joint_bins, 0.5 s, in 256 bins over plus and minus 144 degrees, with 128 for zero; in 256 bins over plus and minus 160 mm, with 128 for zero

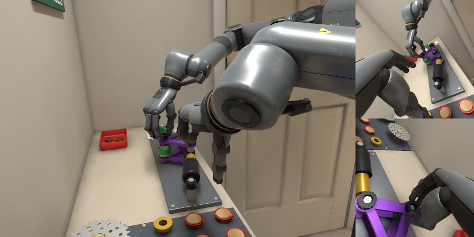R joints 55 72 -67 117 65 -46 26, 574 -153 108, -3 -1 -100, 79 61 -3, 21, tips 16 26 123, 25 64 124, 6 62 124, -14 43 56. L joints 31 75 -28 118 117 -50 -43, 516 149 183, 8 -32 -94, -25 91 -33, 96, tips 17 13 122, 29 -106 123, 6 -108 124, -13 -40 67. Torso joints 657. Base. Camera 602 582 395, -10 -95 -31, -99 12 -5

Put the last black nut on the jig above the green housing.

125 119 129 130 104 101 176 16 128 128 128 128 128 128 128 128 128 128 128 128 128 128 128 128 128 128 128 255 128 128 128 128 128 128 128 128 128 128 128 128 128 128 128 128
